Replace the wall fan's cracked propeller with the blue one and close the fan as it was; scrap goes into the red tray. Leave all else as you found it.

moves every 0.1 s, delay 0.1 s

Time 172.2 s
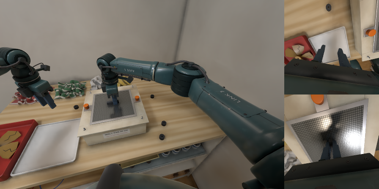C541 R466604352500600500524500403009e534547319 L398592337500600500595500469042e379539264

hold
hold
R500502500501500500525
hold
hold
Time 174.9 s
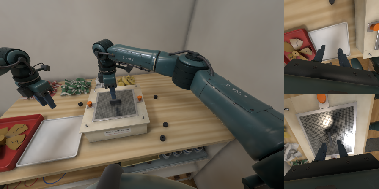C541 R466591352500600501524501403034e533540320 L398592337500600500595500469042e380539262

B495467554
B496468553
B496471548
B497475541
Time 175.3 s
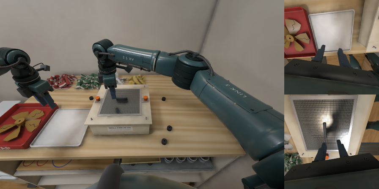C541 R466591352500600501524501403034e533540320 L398592337500600500595500469042e379539262

B497481532
B498487521
B499494509
hold
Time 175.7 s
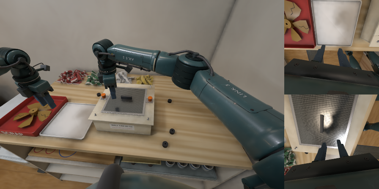C541 R466591352500600501524501403034e534540320 L398592337500600500595500469042e379539264

hold
hold
hold
hold
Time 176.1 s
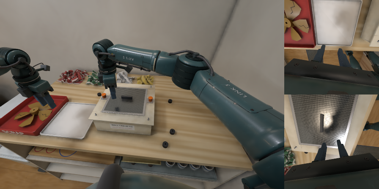C541 R466591352500600501524501403034e534540320 L398592337500600500595500469042e379539264

R506500503500502500508 L509500498500502500500
R514501506500504500500 L521500496500505500500
R526501510500507500500 L538501493500510500500
R536501514500509500500 L552501491500513500500
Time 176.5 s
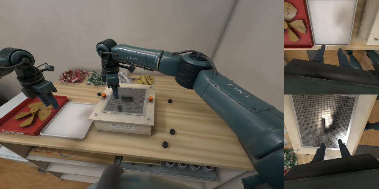C541 R472591355500600501518501402042e539540321 L407592335500600500592500462042e380539265

R542501516500511500500 L559501489500515500500
R543502517500512500500 L562501488500516500500
R543502517499512500500 L563501487500516500500
R544501517499511500500 L563501488500516499500
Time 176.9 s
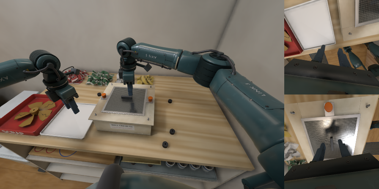C541 R490592362500600500500500400042e555541322 L434592330499600500581501441042e385539272

R544501517500511500500 L563501488499516499500e525498525
R543501518500512500500 L564501488499516500500e530497527
R543502518500512500500 L563501488500516500500e534497527
R544502517500512500500 L563502488500516499500
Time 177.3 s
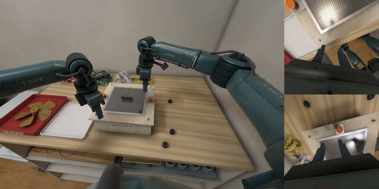C541 R510593370500600500483500402042e568541321 L461593324499600500564500423042e398538283

R543501517500511500500 L563501488500516499500
R543501517500511500500 L563501488500516500500
R544501517500512500500 L563501488500516500500
R543502517500512500500 L563501489500516499500
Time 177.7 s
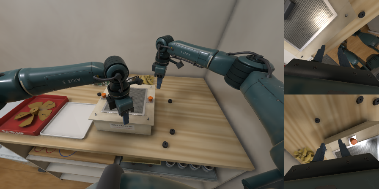C541 R529593377499600500466500406042e577542319 L489593318499600500543500410042e418539294

R541503517500512500500 L563501489500516499500
R538506516500511499500 L562502488500516500500
R529516512500511499500 L559505488500516500500
R518526507500512500500 L553510490501516499500
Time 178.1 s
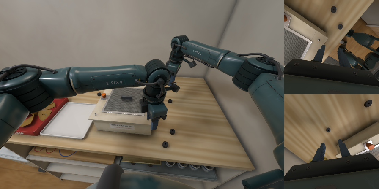C541 R545597384500600500450500414042e581543318 L516594313499600499520500402042e443539298

R508535503500512500500 L538523493501516499500
R502538501500511500500 L522536496500516500500
R499533500500508500500 L509541499500514500500
R500524500501505500500 L502537500500510499500
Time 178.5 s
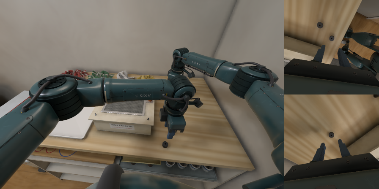C541 R547612384499600499436499423042e580550317 L528608311499600500497500400042e454546297

R500514500501503499500 L500524500500505499500
R500506500 L500512500500502500500
R499502500500500500500
hold
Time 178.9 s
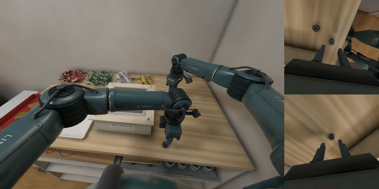C541 R547616384500600500434500424042e580552317 L528615311500600500491500400042e455550296

hold
hold
R500505501 L500506500
R500512501 L500513500
R500522501 L500522500
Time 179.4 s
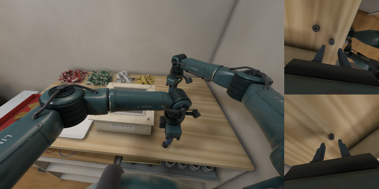C541 R547617385500600500434500424042e579553318 L528617311500600500492500400042e455551296

R500528501 L501527500
R499527500 L501527500
R499522500 L500522500
R500515500 L500515500
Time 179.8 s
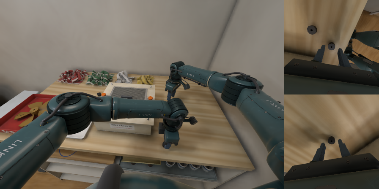C541 R547628385500600500434500424042e576558317 L528628311499600500492500400042e457557295

R500509500 L500509500
hold
hold
R500500500500500500460 L500500500500500499460
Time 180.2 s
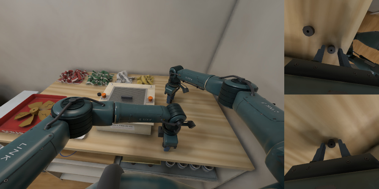C541 R547632385500600500435500424042e575559317 L528631311500600500492500400042e457558294

R500500500500500500460 L500500500500500499460
R500500500500500500462 L500500500500500500460
L500500500500500500467
hold
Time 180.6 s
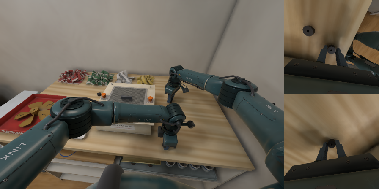C541 R547632385500600500435500424026e575559317 L528631311500600500492500400026e457558295

hold
hold
hold
R500496500 L500494500
R500491500 L500486500
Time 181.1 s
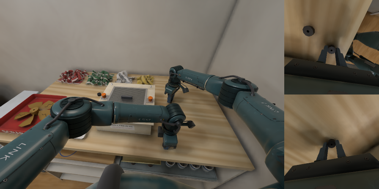C541 R547631385500600500435500424026e576559317 L528630311500600500492500400026e456558295

R500479500 L500471500500496500500
R500469500500498500500 L500457500500489500500
R499463500500491500500 L500449500500476500500
R499462500499483500500 L500447501500463500500
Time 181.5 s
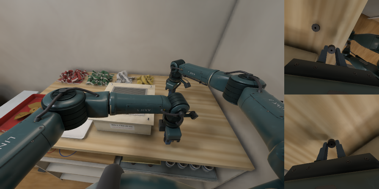C541 R547619385500600500439500421026e579553317 L528613311501600500511500401026e454549296

R500464500499473500500 L496451502500453500500
R500467500500464500500 L488457503500447500500
R500469500500459500500 L474470507500444500500
R499470500500458500500 L460482511499443500500
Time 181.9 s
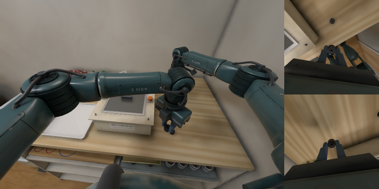C541 R547604385500600500485500401026e581546318 L522595313500600501577500436026e448540298

R496472501500458500500 L450490514499443500500
R492476501500458500500 L446494515500444500500
R484482502500458500500 L444496515500444500500
R476488503500458500500 L443496515499444500500
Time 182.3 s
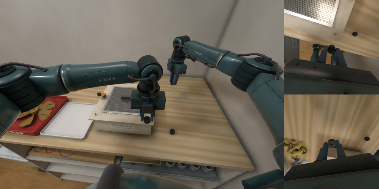C541 R543594385499600500547500412026e578542319 L499591319501600501599499516026e427538296

R470492504500458499500 L444496516499444500500
R468493504500458499500 L444496516500444501500
R467494503500458500500 L444495516500444501500
R467494503500458500500 L444495515500445500500
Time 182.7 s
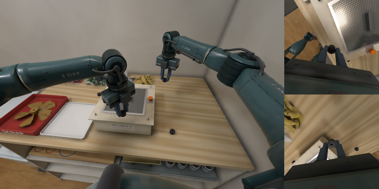C541 R529590387500600499590500457026e566540322 L475589326500600500553500585026e409536290

R468495504501459500500 L444496515500445500500
R469495504501461500500 L446497515500446500500
R475497503500468500500 L454498513500454500500
R482500502500477500500 L464500510500464501500
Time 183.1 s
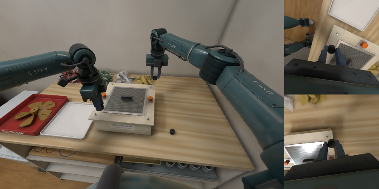C541 R516588388500600500599500512026e552538322 L452588333501600500478500598026e396536282

R491502501500487500500 L479502506500479501500
R498503501 L492502503500491500500
L498502501
R500501500
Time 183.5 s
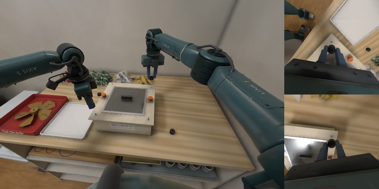C541 R514589389500600500597500523026e548538322 L446589335500600500459500591026e394536280

hold
hold
hold
R500506500 L501506500
R500513500 L501513500
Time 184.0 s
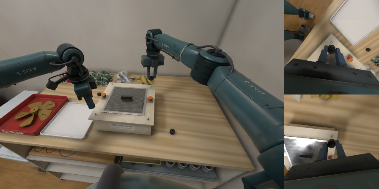C541 R514589389500600500597500523026e548539322 L446589335500600500459500591026e394537280

R500520501 L501520500
R500523501 L501522500
R499521500 L500520500
R499515500 L500514500
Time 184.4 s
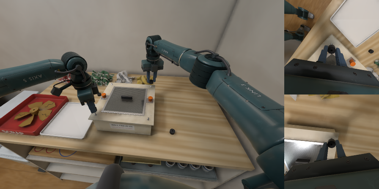C541 R514598389500600500597500523026e548543322 L446598335500600500459500591026e394541280

R500509500 L500509500
R500504500 L500505500
R500502500
hold
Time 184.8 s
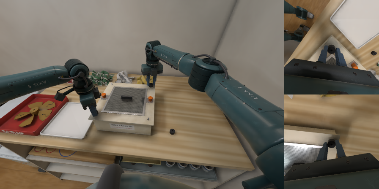C541 R514602389500600500597500523026e548545322 L446601335500600500459500591026e394542280

hold
R500502500 L500502500
R500504500 L500504500
R499504500 L500504500
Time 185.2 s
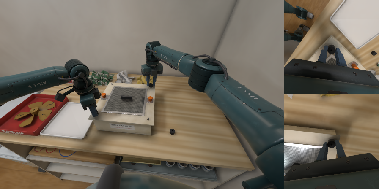C541 R514603389500600500597500523026e548545322 L446602335500600500459500591026e394543280

R499504500500503500500 L500504500500504501500
R499503500500523500500 L500503500500524501500
R499503500500546500500 L500503500500546500500
R499503500500556500500 L500503500500556500500
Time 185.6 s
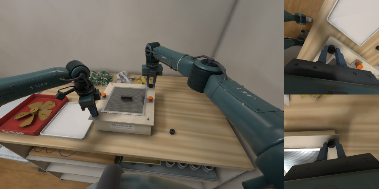C541 R513603389500600500599500489026e547545322 L446602335500600500493500600026e394543281

R499503500500558500500 L500503500500558500500
R499503500500558500500 L500503500499558500500
R499503500500558501500 L500503499499558500500
R500503500500558501500 L500503499499558500500
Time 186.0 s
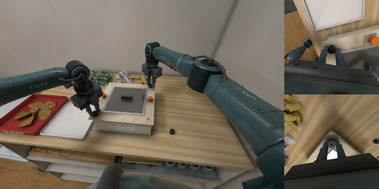C541 R513603389500600500556500417026e547545322 L446602335500600501571500570026e394543280

R500503500500558501500 L500503499499558501500
R500503500500559500500 L499503499499559501500
R500503500500559500500 L499503499499559501500e500498500
R500503499500558500500 L499503499499558501500
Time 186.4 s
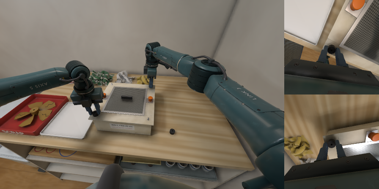C541 R513603389500600500472500404026e547546322 L446603335500600501600500491026e394543280

R500503499500558500500 L499503499499558501500
R500503499500558500500 L499503499499559501500
R500503499500558500500 L499503499499559501500
R499503499499558501500 L498503499500558501500
